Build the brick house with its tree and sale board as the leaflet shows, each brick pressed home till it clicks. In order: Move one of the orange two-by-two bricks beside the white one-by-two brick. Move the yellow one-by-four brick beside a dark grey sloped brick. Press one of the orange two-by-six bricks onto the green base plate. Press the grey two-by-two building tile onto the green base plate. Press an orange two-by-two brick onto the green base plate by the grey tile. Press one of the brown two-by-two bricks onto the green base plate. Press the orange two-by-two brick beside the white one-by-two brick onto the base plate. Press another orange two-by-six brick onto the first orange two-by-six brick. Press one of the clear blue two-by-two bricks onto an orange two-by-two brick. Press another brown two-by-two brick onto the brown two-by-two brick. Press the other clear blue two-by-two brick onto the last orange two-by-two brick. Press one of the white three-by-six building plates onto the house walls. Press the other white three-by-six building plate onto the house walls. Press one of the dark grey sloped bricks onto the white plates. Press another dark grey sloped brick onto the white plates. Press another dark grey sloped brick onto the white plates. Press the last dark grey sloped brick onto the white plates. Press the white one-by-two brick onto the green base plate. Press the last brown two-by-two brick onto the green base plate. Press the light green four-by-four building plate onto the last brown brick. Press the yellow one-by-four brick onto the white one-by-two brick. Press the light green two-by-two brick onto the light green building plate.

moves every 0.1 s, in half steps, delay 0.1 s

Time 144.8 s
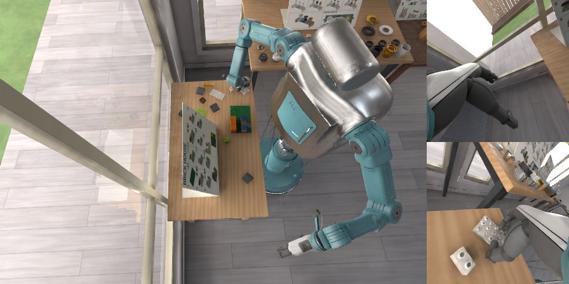C568 R538831479500600500580500560019t517523606i517570607m507544569e537724494 L570762243500600500589500546096t515512623i521394624m504394625e656738276

R492468448500546500500t500507498i501493498m500500497
R491470434500556500500m500500497
R488472426500562500500
R487474421500564500500i501492497m500501498
R488478418500564500500
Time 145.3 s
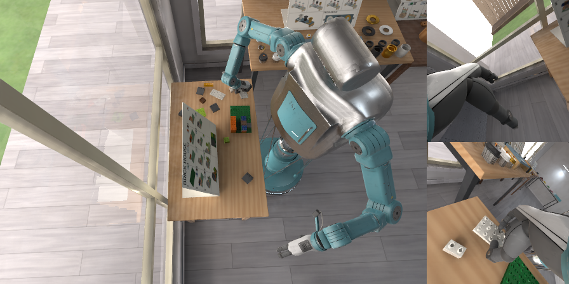C568 R536823465500600501598500521019t517523606i517570608m507544564e535722494 L570762243500600500589500546096t515512623i521394624m504394625e656738275

R488480418498564501500
R488482418498564501500
R488484418498562501500
R488486418498562501500e497502497
R488486418500564500500
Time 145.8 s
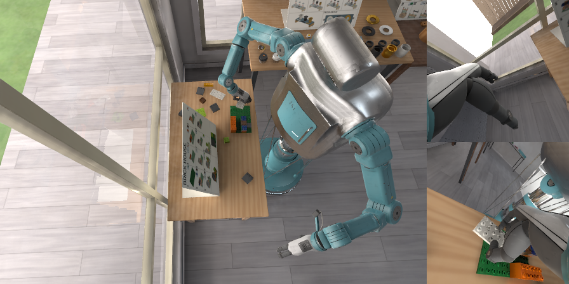C568 R532818444500600501593500464019t517523606i517570608m507545563e535723493 L570762243500600500589500546096t515512623i521394624m504394625e656738275

R488488416500564500500
R490490416498564501500
R488492416498564501500
R488496418498564501500
R489500420498564501500
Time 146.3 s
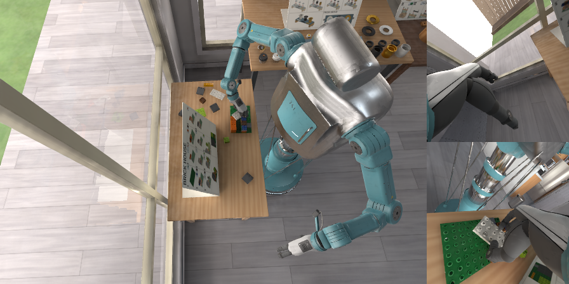C568 R529815421500600501558501418019t517523607i517570608m507545563e535726492 L570762243500600500589500546096t515512623i521394624m504394625e656738276

R491504430498560501500
R493510444498552501500
R496512464500540500500
R497512482500528500500
R498510494500516500500
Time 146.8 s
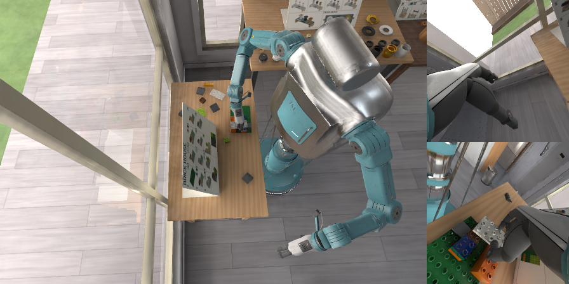C568 R527817405500600500512500401019t517523607i517570608m507545563e539734489 L570762243500600500589500546096t515512623i521394624m504394625e656738276

hold
hold
hold
R502502501501502502500
R503506503500504500500
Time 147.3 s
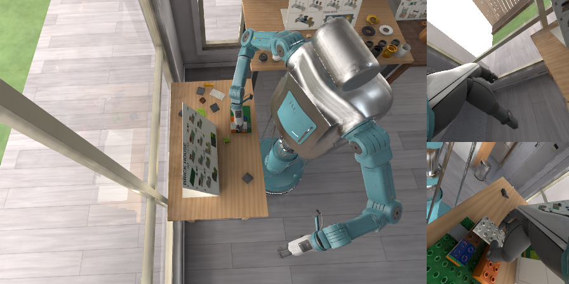C568 R527818404500600500505500400019t517523607i517570608m507545563e541736488 L570762243500600500589500546096t515512623i521394624m504394625e656738276

R503508503500504500500
R501508502
R500506500
R499506498
R500512500
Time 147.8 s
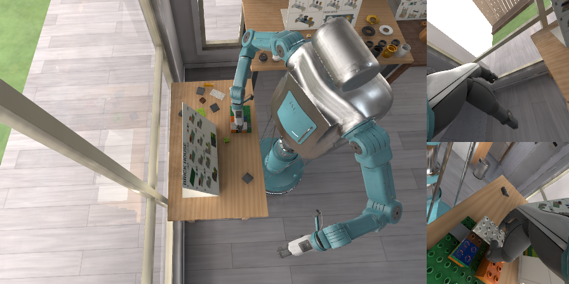C568 R527820405500600500502500400020t517523606i517570608m507545563e542737488 L570762243500600500589500546096t515512623i521394624m504394625e656738276

R501520504
R502526506
R502528508
R505532509
R505534511
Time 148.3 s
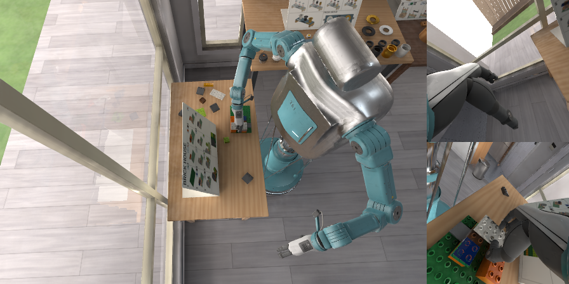C568 R527821405500600499502499400020t517523605i517571606m507545563e542737488 L571762243500600500589500546096t515512623i521394624m504394625e656738276

R505530511
hold
hold
R503512503t500504500i500495500
R499498498t500500501i500499500
R499490498t500499500i500501500
